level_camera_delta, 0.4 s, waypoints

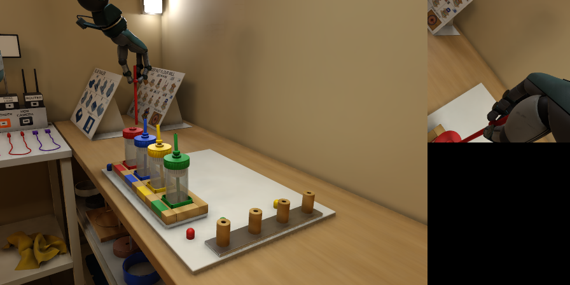R -223 110 950, 1 100 1, 68 -1 73, 7, tips 16 34 124, 22 55 125, 4 58 125. Base. Camera 418, 1 30 96, 100 -2 0

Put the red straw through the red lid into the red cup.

R486509501501498500493t502516494i499490496m501494497 B500500500
